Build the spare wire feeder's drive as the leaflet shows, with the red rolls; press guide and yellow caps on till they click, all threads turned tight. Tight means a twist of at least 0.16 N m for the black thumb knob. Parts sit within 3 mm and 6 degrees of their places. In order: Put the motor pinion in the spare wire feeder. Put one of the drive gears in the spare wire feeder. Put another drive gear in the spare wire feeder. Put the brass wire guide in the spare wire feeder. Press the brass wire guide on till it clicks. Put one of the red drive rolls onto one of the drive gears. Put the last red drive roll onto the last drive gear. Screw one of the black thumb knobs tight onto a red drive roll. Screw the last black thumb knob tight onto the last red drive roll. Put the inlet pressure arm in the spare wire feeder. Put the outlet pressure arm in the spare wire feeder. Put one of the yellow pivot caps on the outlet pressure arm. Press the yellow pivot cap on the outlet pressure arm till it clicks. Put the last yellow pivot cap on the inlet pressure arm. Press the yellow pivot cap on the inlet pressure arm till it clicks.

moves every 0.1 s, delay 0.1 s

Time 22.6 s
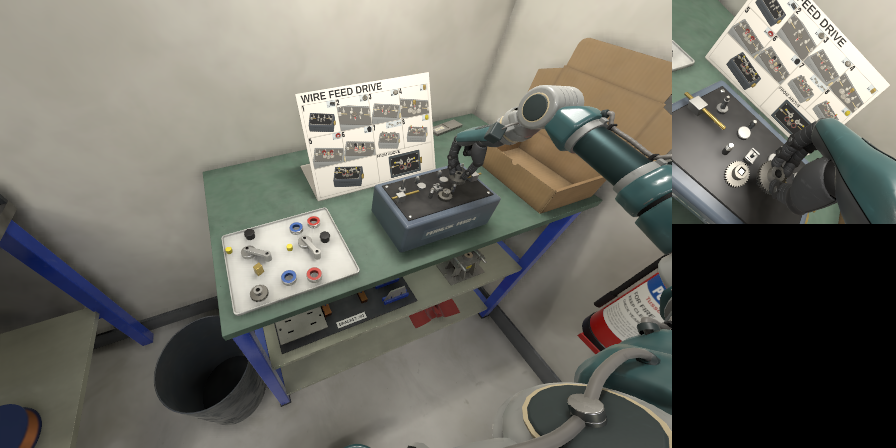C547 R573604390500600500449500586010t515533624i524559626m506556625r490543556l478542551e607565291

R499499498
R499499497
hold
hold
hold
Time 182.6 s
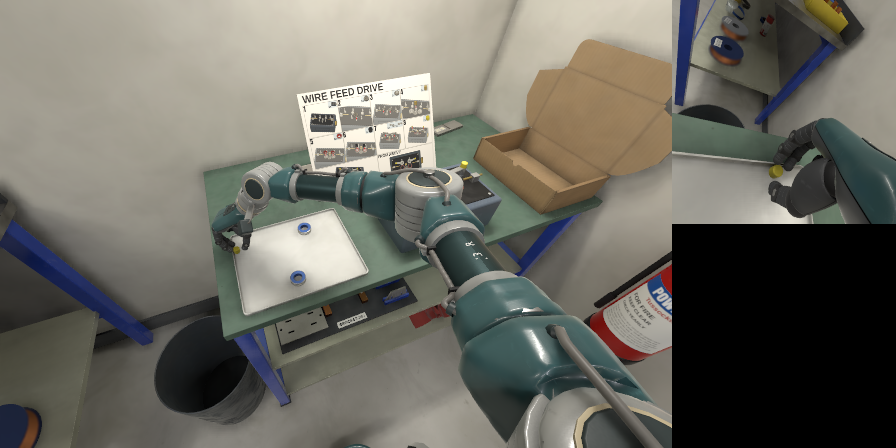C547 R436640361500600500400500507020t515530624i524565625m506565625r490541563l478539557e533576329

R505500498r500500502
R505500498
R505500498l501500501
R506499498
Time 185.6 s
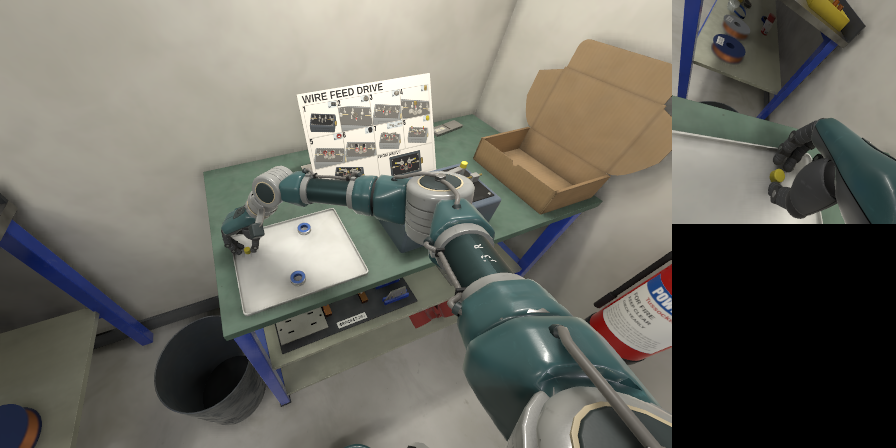C547 R440642361500600500400500507019t515530624i524564625m506563625r490541566l479539560e538577329

Rt500503500i500495500m500496500
Rt500503500i500495500m500496500
Rt500503500i500495500m500496500
Rt500499500m500496500
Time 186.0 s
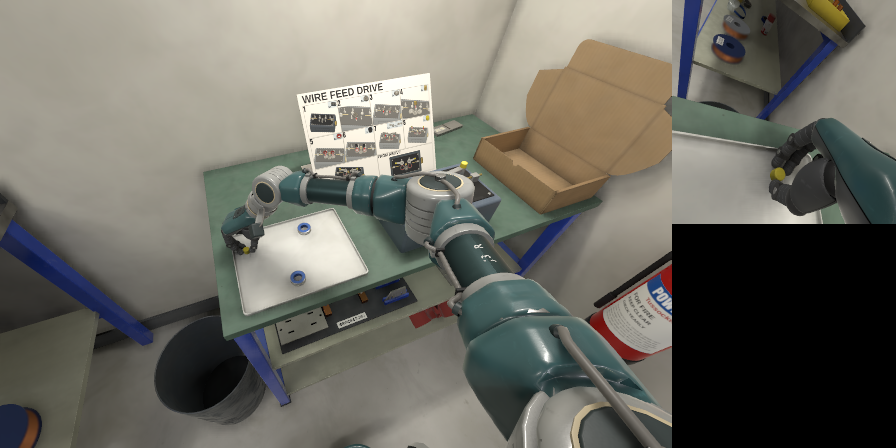C547 R440642361500600500400500507011t515532624i524559626m506558625r490541566l479539560e538577329

Rt500499500i499499500m501500500
Rt500505499i499498499m500499499l500500499
Rt501511497i499497498m500498498r500500497l500500498
Rt501513496i499495498m499496498l501500497
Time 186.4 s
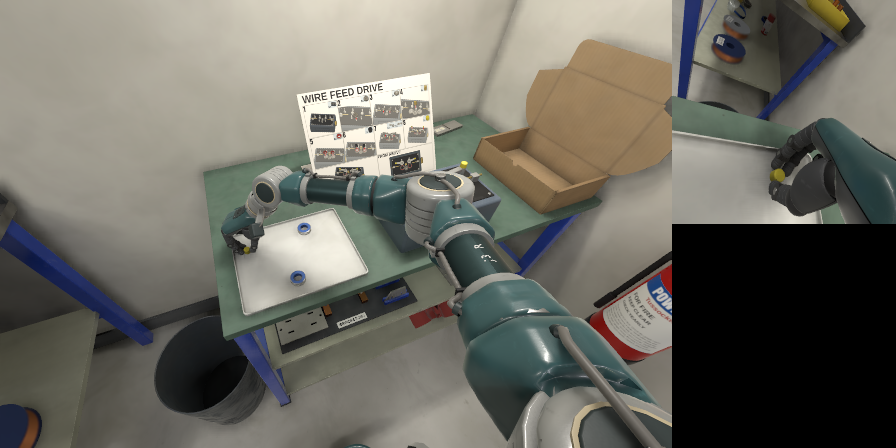C547 R440642361500600500400500507010t515532624i524557625m506557625r490541566l479539559e538577329

Rr500500497
Rt501510497i499494498m500495498r500500497l501501497
hold
Rr500500497l500500498
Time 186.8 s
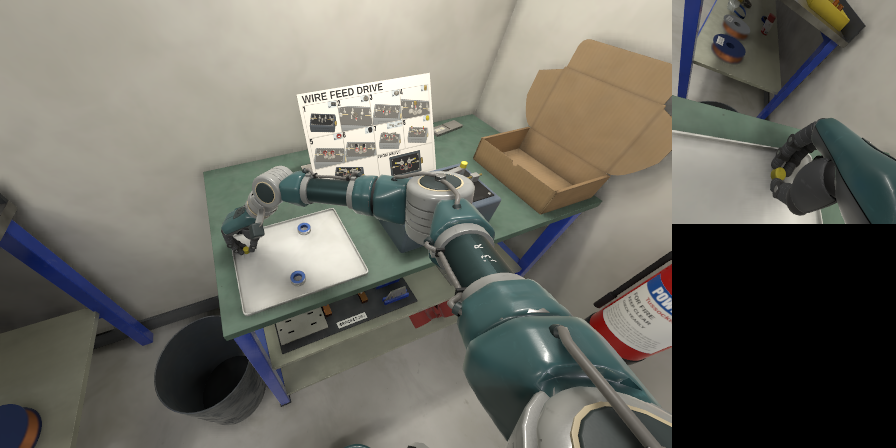C547 R441642361500600500400500507008t515534624i524557625m506557625r490540562l479540555e538577329

Rr500501497l500500498
hold
R500498499t502509497r500501497l500501498
R504488500501501500500
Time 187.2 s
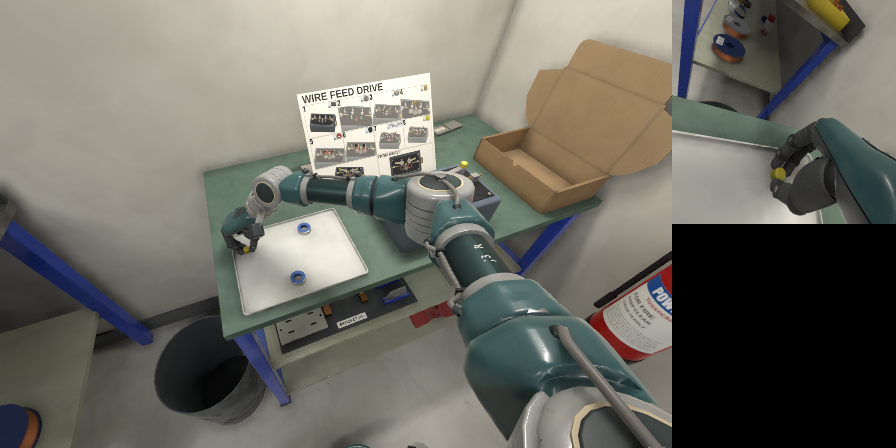C547 R441642361500600500400500507008t514534624i524557625m506557625r490541559l479540553e538577329

R510476502501503500500e514484503
R523466505501507500500r500501499l500501499
R535463508500511499500
R544463510500514500500
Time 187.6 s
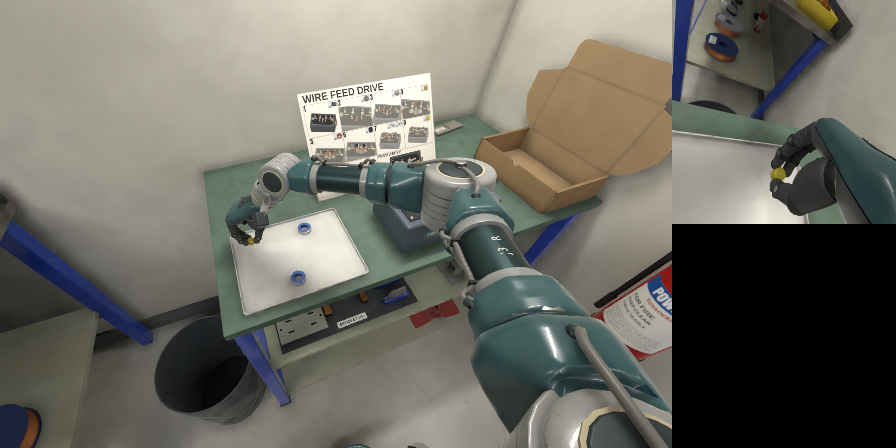C547 R447633363500600501401500513008t515534624i524557625m506557625r490542557l478541551e544572330

R546464511500515500500
R547466511499515500500e542480491
R546466512499514500500e539480489
R547467512500514499500e536481488
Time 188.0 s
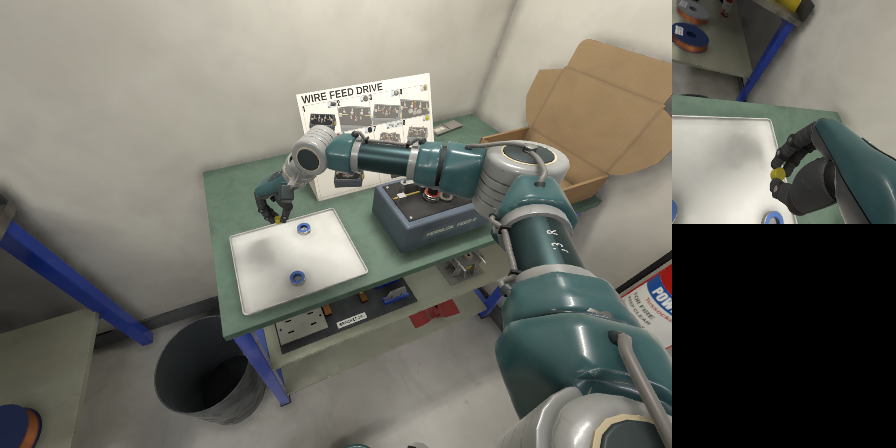C547 R465619368500600500406500533008t515534624i524557625m506556625r490542556l478542551e561564327

R547468511500514499500e536485485
R549471511500515499500e535488483
R551474512500515500500e534488482
R553481513500514500500
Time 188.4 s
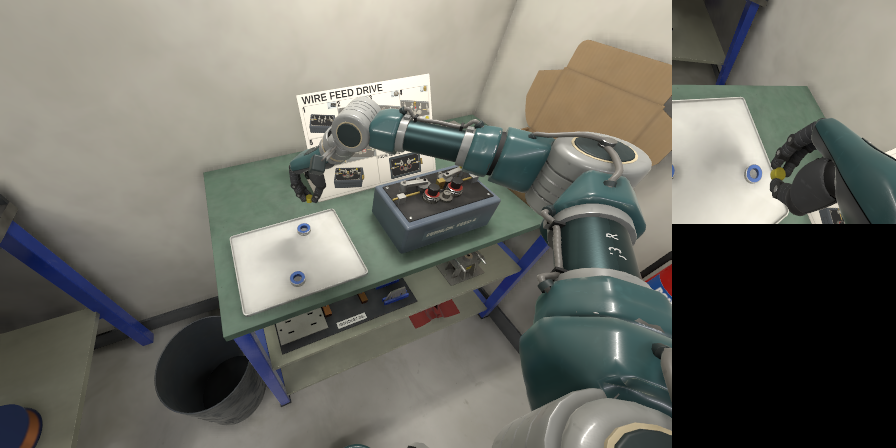C547 R485607373500600500414500552008t515534623i524557625m506556625r490542556l478542551e576557321

R555486514500514500500
R556492514500514499500
R556496514500515499500
R556498514500514499500
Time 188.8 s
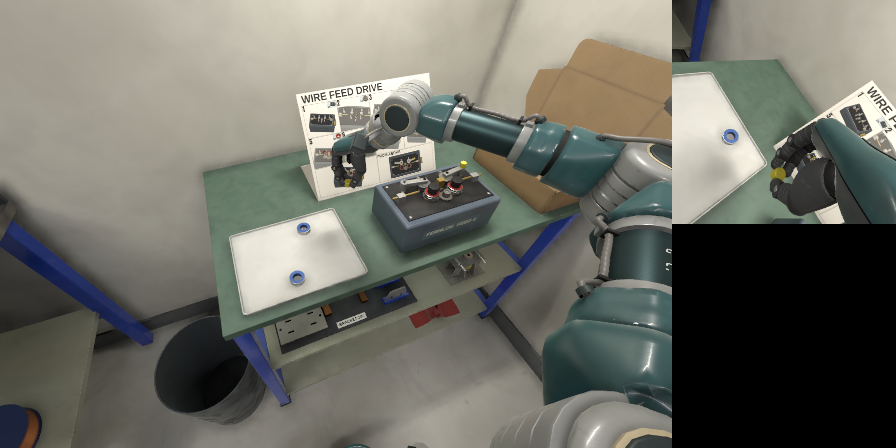C547 R508601379500600500426500568008t515534623i524557625m506556624r490542556l478542551e589554313

R556499514500514500500
R556500513500514500500
R552500512500514499500e517498483
R540505509500510499500e512499487
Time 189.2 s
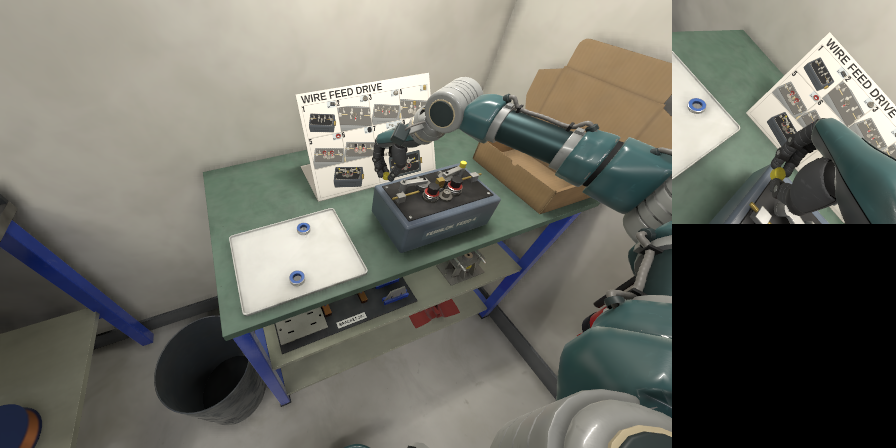C547 R531601385500600500441500581008t515534623i524557625m506556624r490542556l478542551e598555304

R526509506501506500500e507501492
R512508502500503500500e503503496
Re501501499
R499499499500500499500
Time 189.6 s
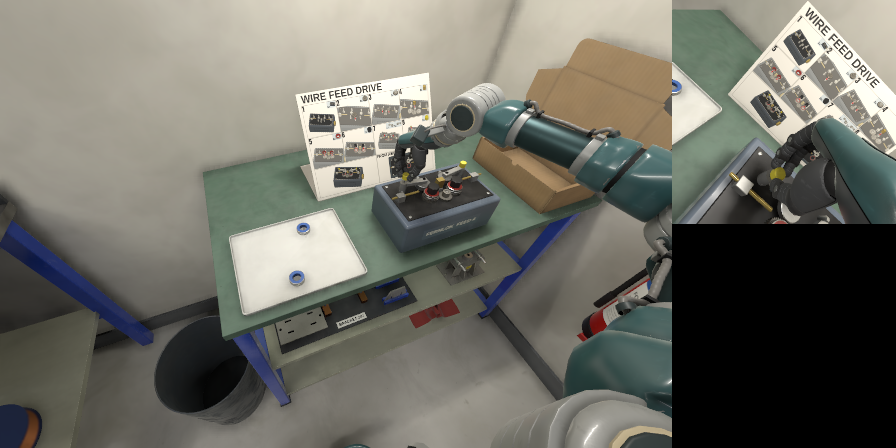C547 R540604388500600500448500586008t515534623i524557625m506556624r490542556l478542551e601555300

hold
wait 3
R498498498
hold
hold
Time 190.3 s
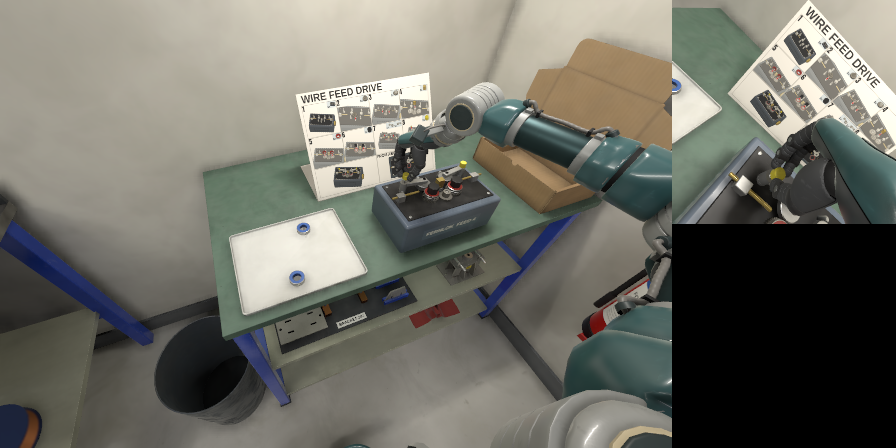C547 R540604388501600500448500585008t515534623i524557625m506556624r490542556l478542551e601555300

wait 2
R499500499
R499500500
R500501501
R500501501
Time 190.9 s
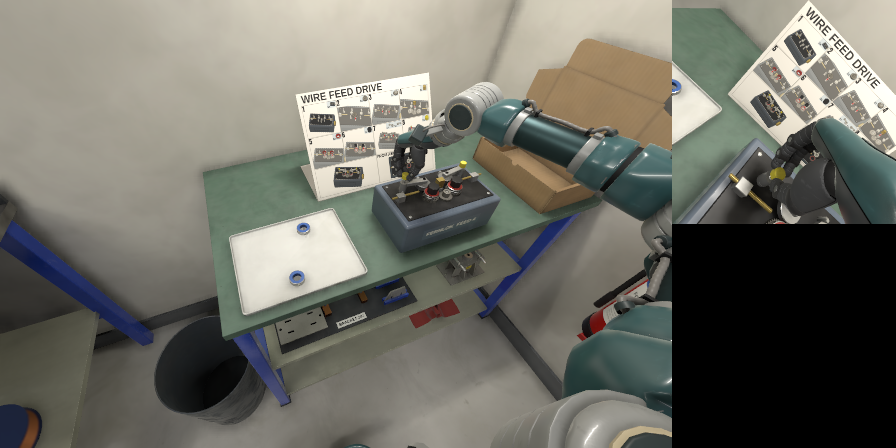C547 R540604388501600500448500585008t515534623i524557625m506556624r490542556l478542551e601555300

Rt503510497r499501499
R499500499
R500502498
R500503498
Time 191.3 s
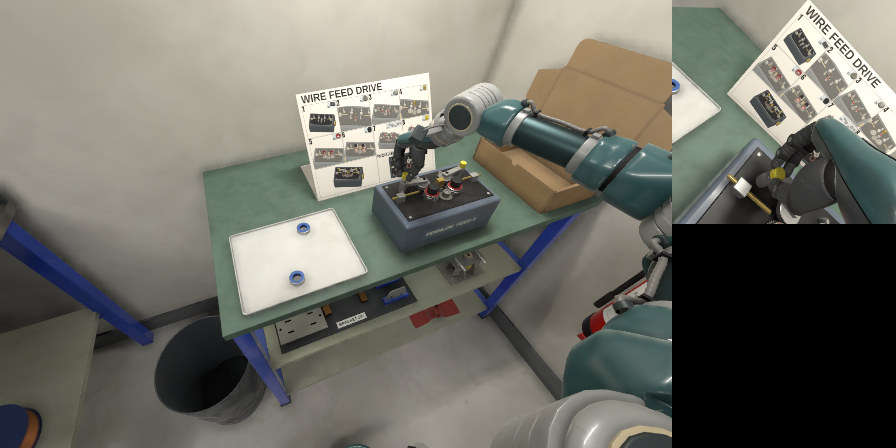C547 R540604389501600500448500585008t516534624i524557625m506556624r490543556l478542551e600555301

R500504498
R499504499
R499505499
R499504498
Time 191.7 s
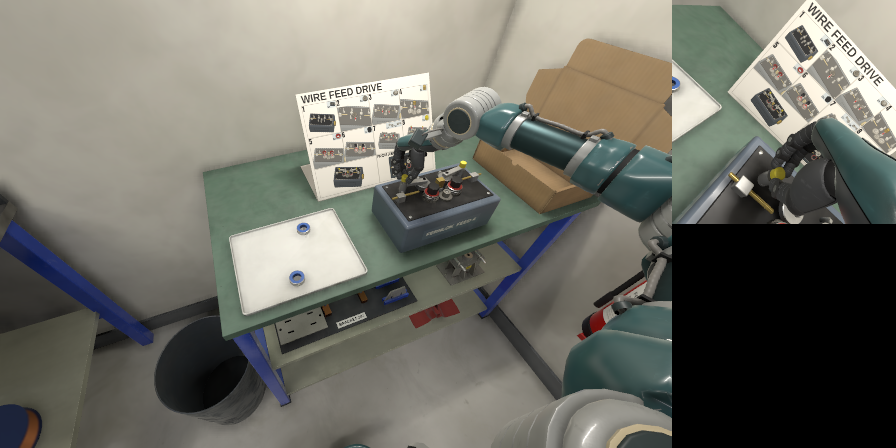C547 R540606389501600500448500585008t516534624i524557625m506556624r490543556l478542551e600555301

R499503498t501510497m499497499
hold
hold
R499499498
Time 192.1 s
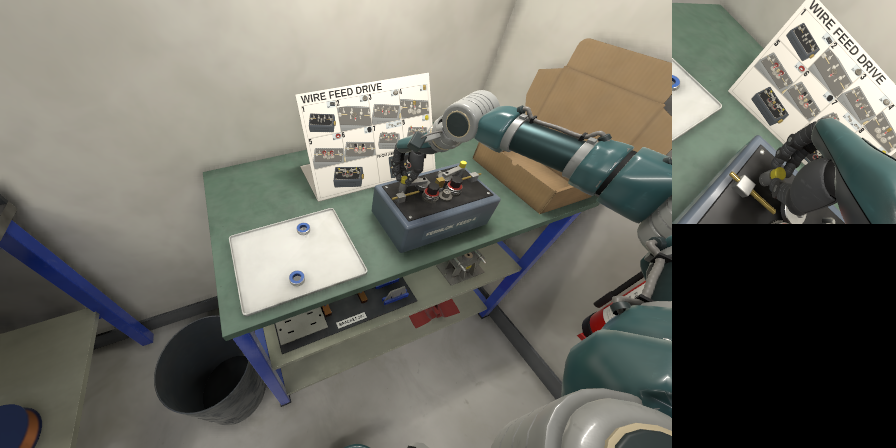C547 R540607389501600500448500585008t515534623i524557625m505556625r490543556l478542551e600556301

hold
Rt501505499i499497499m500498499
R499498498t501500500i500499500m500499500
Rt500499500i500501500m500501500
Rt500499500i500502500m500502500
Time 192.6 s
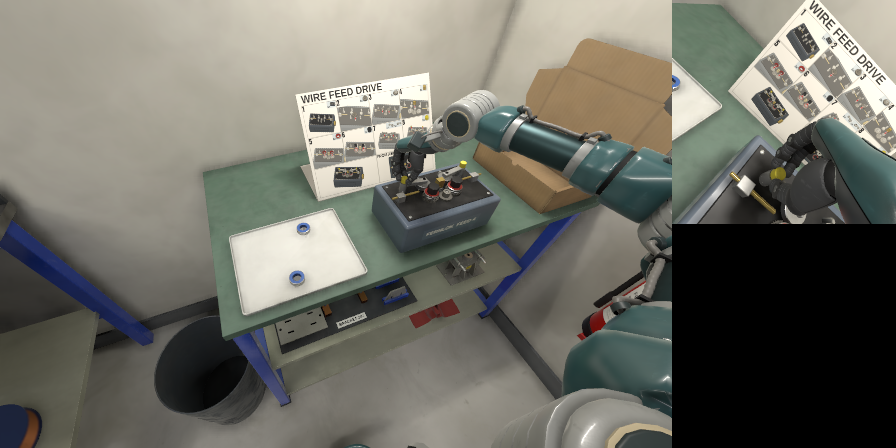C547 R540607389501600500448500585009t515533624i525558625m505556625r490543556l478542551e600556301

R499496498t500498500i500502500m500503500
R499493498t500497500i500503500m500503500
R499490500501500501500m500503500
R499489501t500499500i500503500m500503500r500499501l500500501
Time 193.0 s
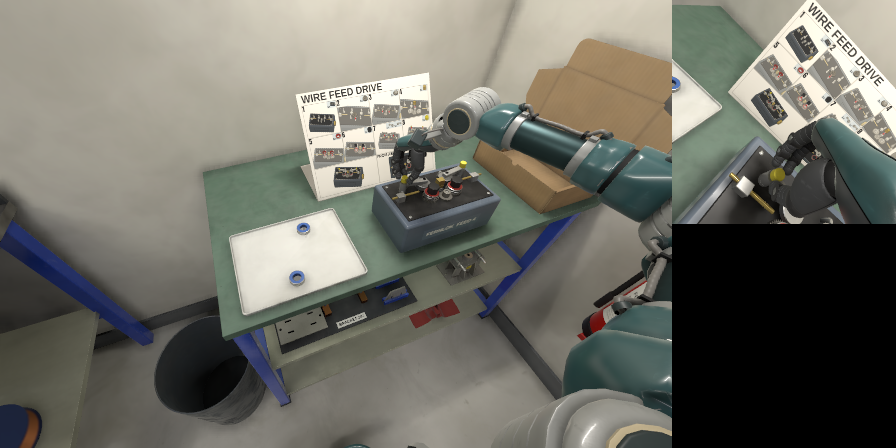C547 R540606389501600500448500585015t515531624i524561625m505560625r490543556l478542551e601556301

R499490501i500503500m500503500r500499502l500500503
Rm501503500r500498506l500499504
Ri499501500r500499504l501498505
Rt500499500l501499503
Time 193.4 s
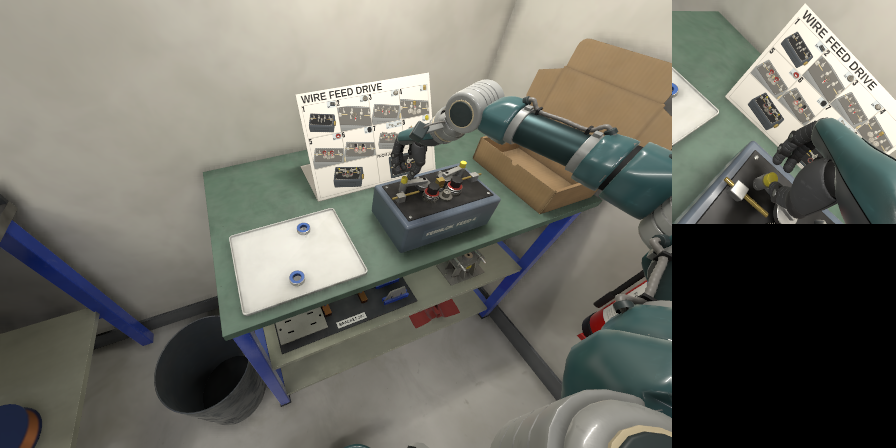C547 R540603389500600501448499585019t515530624i524564625m506564625r490541560l478541555e600555301

Rr500500502
Rt500501500i500497500m500498500r500499505l501499503
R499500499t500503500i500495500m500496500
Ri500495500m500496500
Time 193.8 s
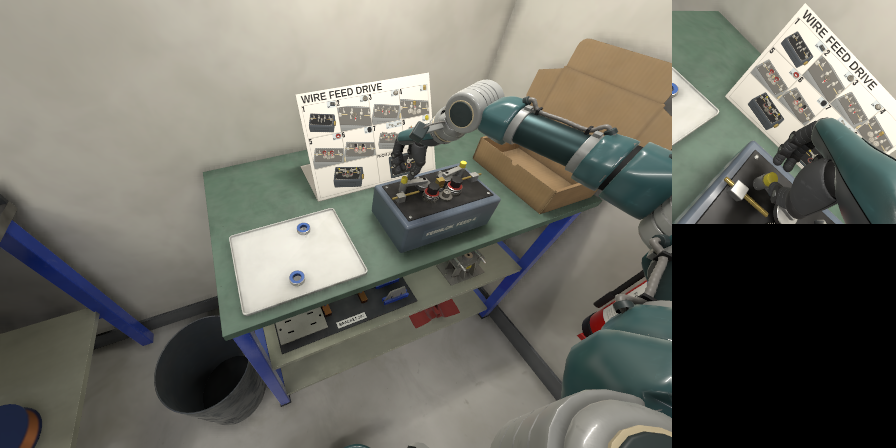C547 R540603389500600501448499585018t515530624i524563625m506563625r490540564l479539558e600555301

Rt500503501i500495500m500496500
Rt500503501i500495500m500496500
R499500498t500503500i500495500m500496500
R499501498t500505500i500494500m500495500
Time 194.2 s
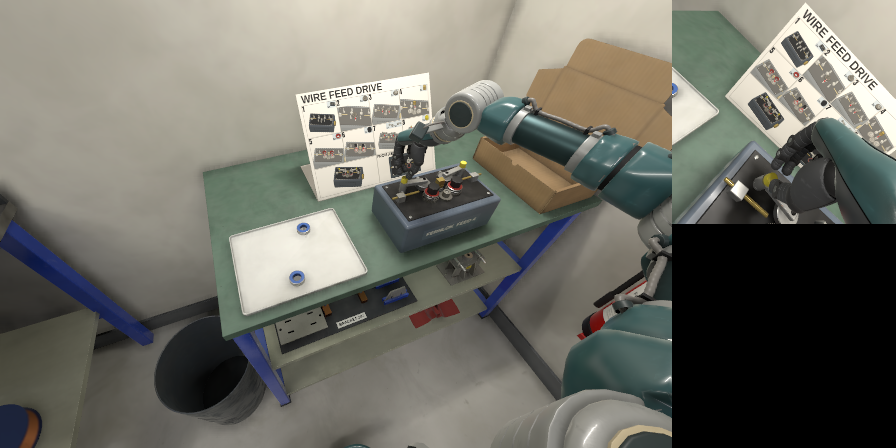C547 R540603390500600501448499585008t515534625i524556626m506558625r490540566l479539559e600555301

R499502499499500500500t500505500i500495500m500495500
R500504499t500505500m500495500
R500505499t500505500m500496500
R499505498t500503499i500498499m500499499
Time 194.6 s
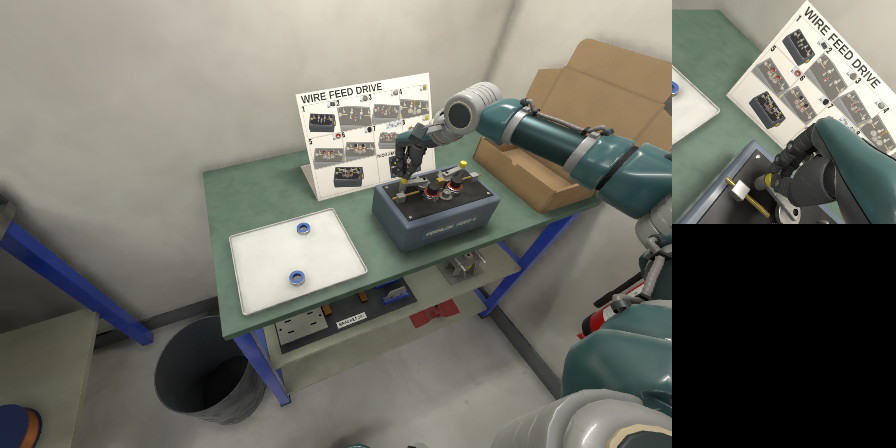C547 R540604390500600500448500585000t515539625i524551626m506552625r490540566l479539559e600555301

R499507498t500508497i499495498m500497498r500500499l500500499
R499509498r500500497l500500498
R499511498
R499512498r500501497l501501498
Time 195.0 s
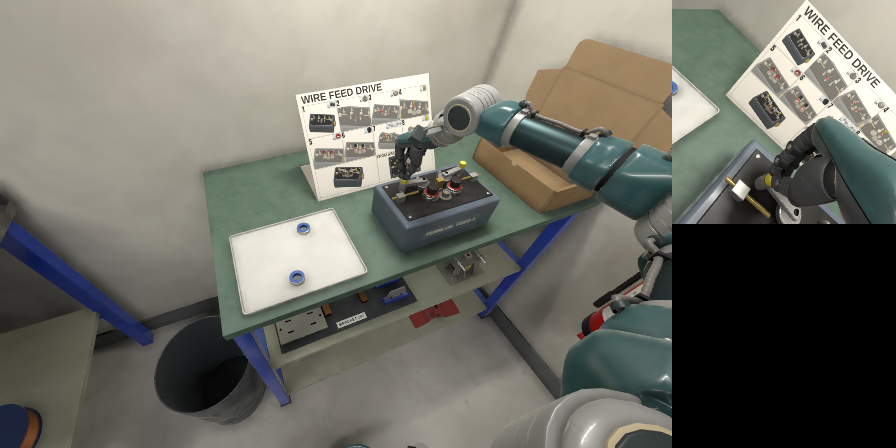C547 R540605390499600501448499586000t515539624i524548625m507553625r490540564l479539558e600556302

R499515497
R499500499
R500499498499500499500t501509497r500500499l500500499
R499500499500500500500
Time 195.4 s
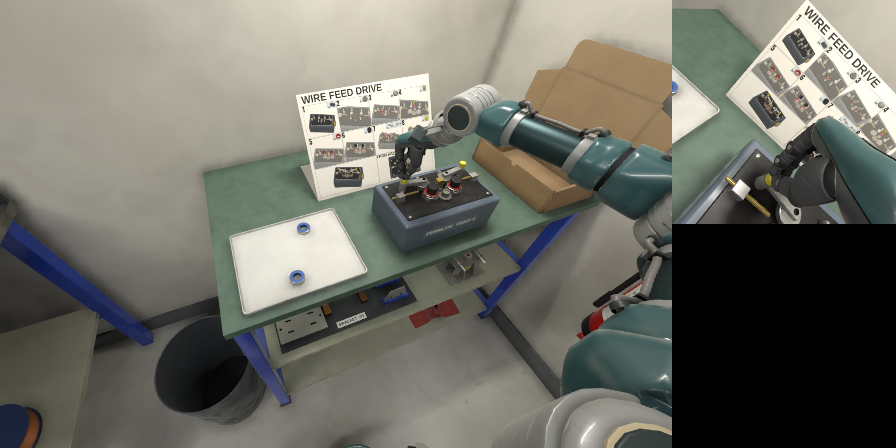C547 R540605390500600500448500585000t515540624i524548625m507552625r490541562l479540557e600556302

Rt501507498l500500499
hold
hold
R496488496t501504498i499500500m500501500
R491475493t500492500i502512502m501513502r500500502l500500501
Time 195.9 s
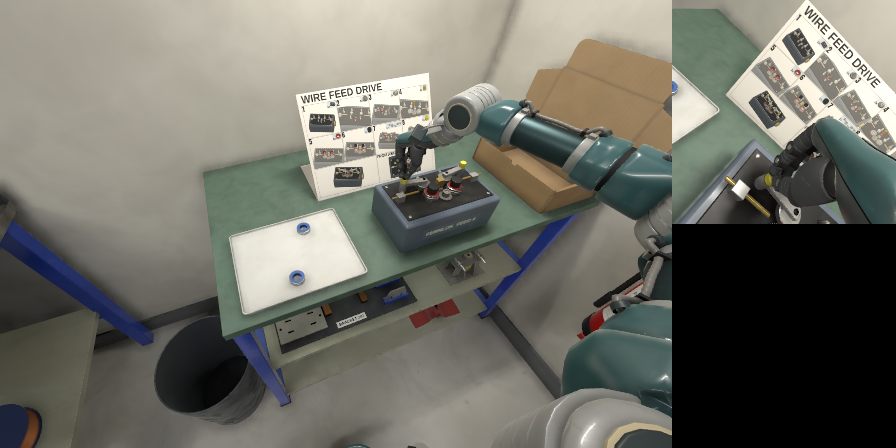C547 R540605390500600500448500586000t515540624i524548625m507550624r490541561l479540556e600556302

R477468485t500475501i503527502m500526502r500500503l500499503
R462473476t500470501i501531501m499527501r500501503
R452483470500500499500i499519499m499520499r500500502l501499502
R451492470i498512498m500511499r500500502l500500502
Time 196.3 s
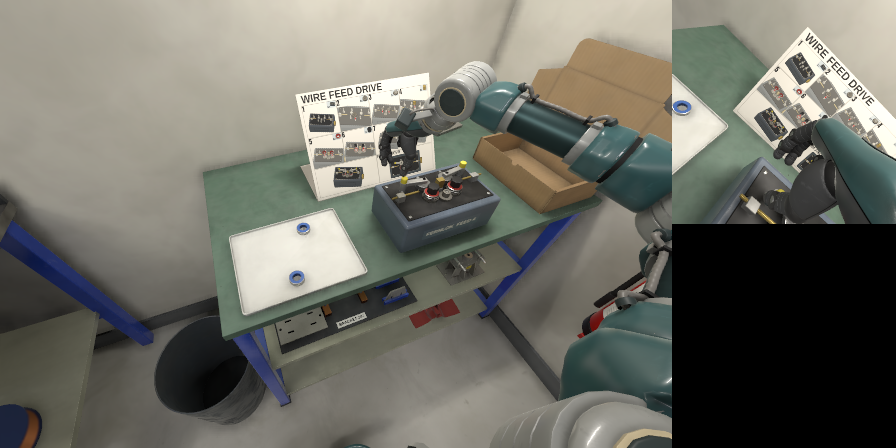C547 R529594383500600501448499586046t515516625i525577627m506577626r490541564l478539558e599554302

R458497474m500505500l500500501e490495510
R468498480
R482498488
R493500494
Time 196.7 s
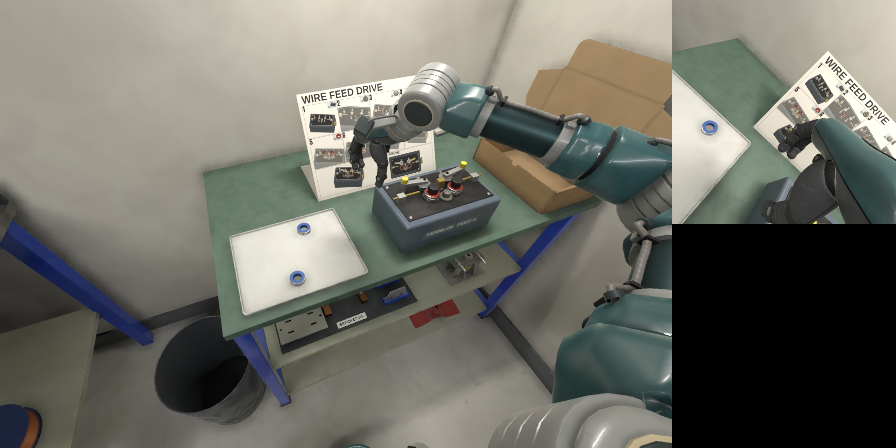C547 R514593374500600500448500586060t515510624i524584625m506584625r490541566l478539560e596552306

hold
hold
hold
hold
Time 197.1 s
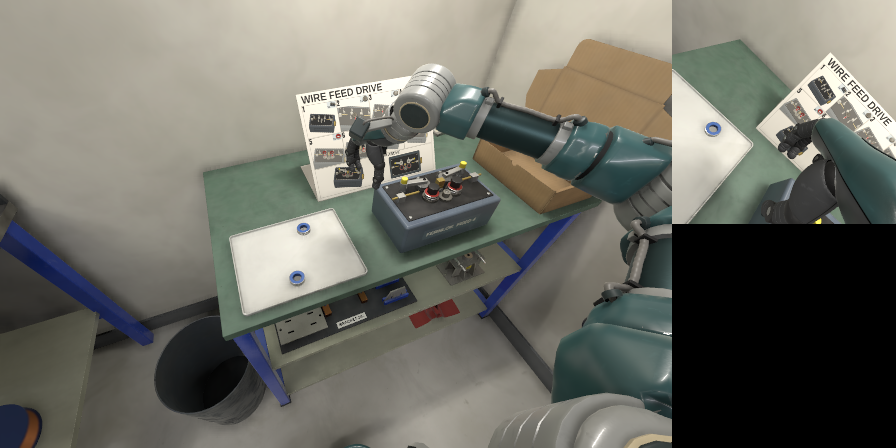C547 R514593374500600500448500586060t515510624i524584625m506584625r490541566l478539560e595552307

hold
hold
hold
hold
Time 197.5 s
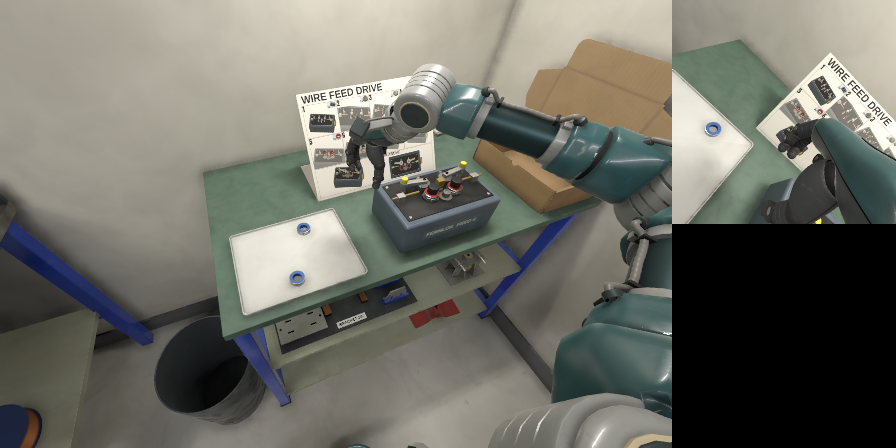C547 R514593374500600500448500586060t515510624i524584625m506584625r490541566l478539560e595552307

hold
hold
hold
hold
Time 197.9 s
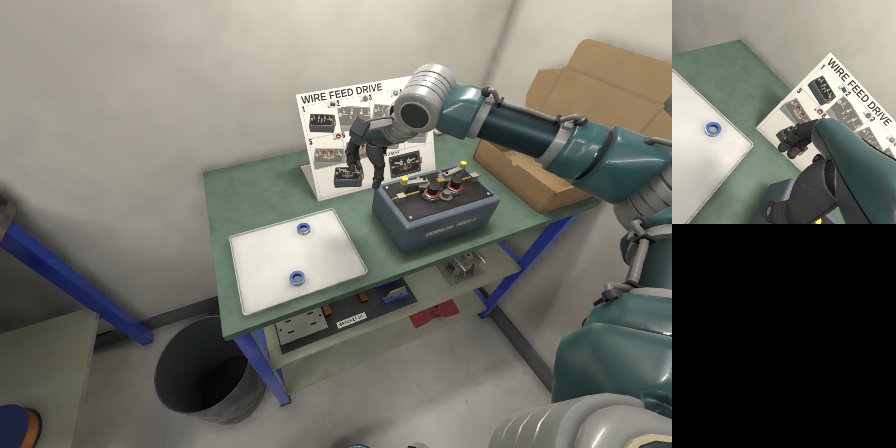C547 R514593374500600500448500586060t515510624i524584625m506584625r490541566l478539560e595552307

done
